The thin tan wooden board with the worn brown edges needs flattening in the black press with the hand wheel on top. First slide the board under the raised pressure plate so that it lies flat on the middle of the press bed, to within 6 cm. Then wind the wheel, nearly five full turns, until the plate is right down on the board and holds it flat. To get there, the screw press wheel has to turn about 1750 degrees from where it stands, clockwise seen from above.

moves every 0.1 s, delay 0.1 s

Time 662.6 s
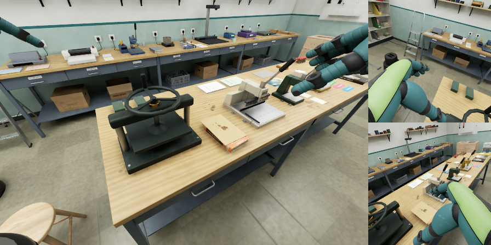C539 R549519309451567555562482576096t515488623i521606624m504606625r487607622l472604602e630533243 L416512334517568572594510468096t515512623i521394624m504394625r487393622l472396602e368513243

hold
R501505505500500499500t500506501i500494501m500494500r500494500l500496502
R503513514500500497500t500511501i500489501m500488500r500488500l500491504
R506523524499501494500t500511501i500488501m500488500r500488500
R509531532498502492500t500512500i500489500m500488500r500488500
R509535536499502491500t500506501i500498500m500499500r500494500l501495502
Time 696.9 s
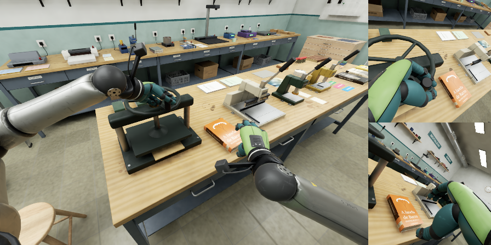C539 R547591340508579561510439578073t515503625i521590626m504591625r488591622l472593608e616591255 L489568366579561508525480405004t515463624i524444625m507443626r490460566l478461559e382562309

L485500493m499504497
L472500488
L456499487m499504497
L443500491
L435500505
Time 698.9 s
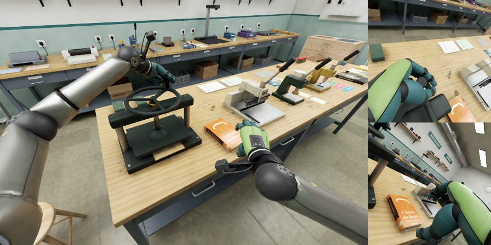C539 R548591340508579561510438578073t515503625i521590626m504591625r488591622l472593608e617591255 L494567407578562508526480406000t516458623i524443625m507444625r490460566l478461559e402563324

L518501433
L498500429i499503499
L478501433i499503499m499503499
L461501440i499503499e450490458
L446501453m499505498e445484445
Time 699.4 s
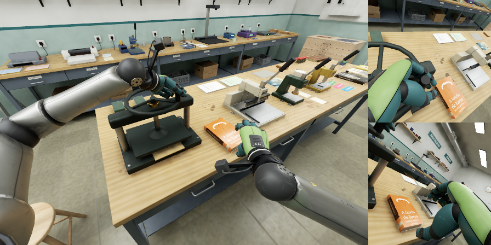C539 R547591341508579561510439578073t515503625i521590626m504591625r488591622l472593608e616591255 L497567376579561509526480405006t515463624i524443625m507440626r490460566l478461559e391563317

L435500466i500500501
L430501485i500499500m499506497
L429501503t500497500
L434500524t500491499m499507497
L439500542t501484498
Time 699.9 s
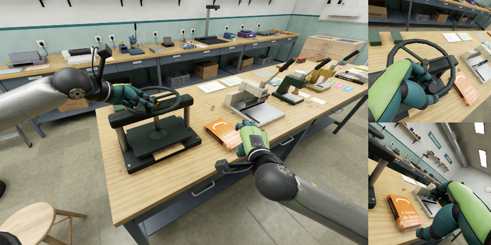C538 R547591341508579561510438578073t515503625i521590626m504591625r488591622l472593608e617591256 L466567363579561508525480405017t514475626i523444625m506443626r490460566l478461559e366554287

L455502557t504474496m500499500
L472503569t510463495m501497501
L496504572t514464493
R500500500 L511501567t508480493m500498501e536516557
L528500560t505488496m500499501e542510555
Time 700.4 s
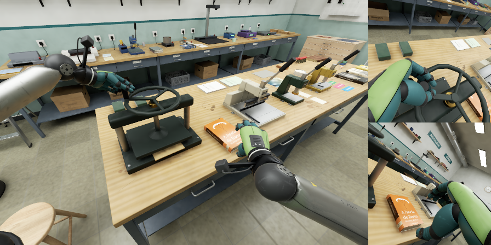C538 R548591340508579561511438578073t515503625i521590626m504591625r488591622l472593608e617591256 L448568396579561507524479405000t516456622i523444625m506445625r490460566l478461559e376559302

R500500501500500500500 L542500552t503493498
L555501537t502495499i500501500
L564501521t501497499
L569501502t500499499
L568500484t499500500e524499516
